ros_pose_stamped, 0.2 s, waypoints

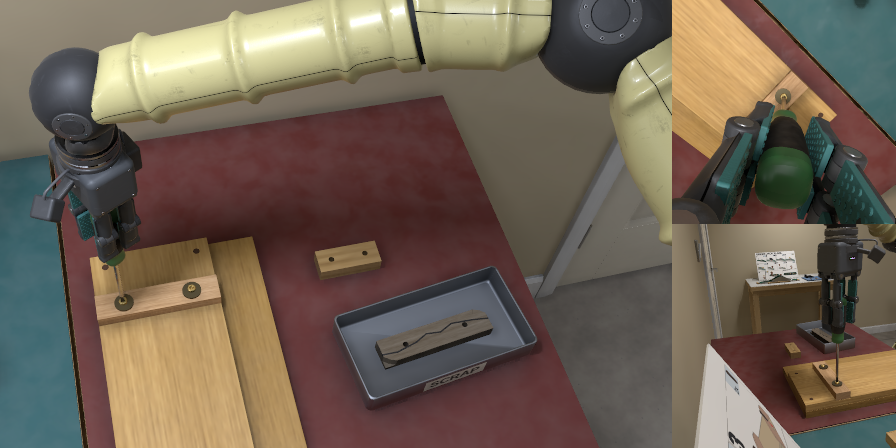R 846 94 222, 1 0 -100, 100 4 1, 27. Base. Camera 274 316 1099, 39 -41 -82, -64 -77 8
pose: {position: {x: 0.8462, y: 0.0937, z: 0.2224}, orientation: {x: 0.692, y: 0.722, z: 0.002, w: 0.002}}
gripper: {position: 0.0275}
base: {forward: 0.0000, left: 0.0000, turn_left: 0.000}

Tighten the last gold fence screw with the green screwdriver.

pose: {position: {x: 0.8454, y: 0.0935, z: 0.2172}, orientation: {x: 0.807, y: 0.591, z: 0.005, w: 0.000}}
gripper: {position: 0.0179}
base: {forward: -0.0001, left: 0.0000, turn_left: 0.000}
